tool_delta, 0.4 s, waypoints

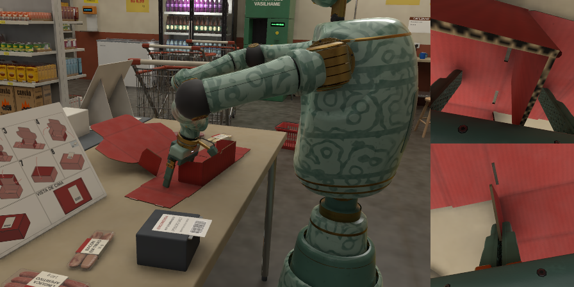R -99 427 1472, 5 100 -1, -43 1 -90, 3. L -111 484 1199, -26 96 14, -45 1 -89, 110. Base. Camera 502, 1 29 96, 100 -2 0

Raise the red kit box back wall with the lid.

R539503500499453499501 L503502511498500497501 B500500500
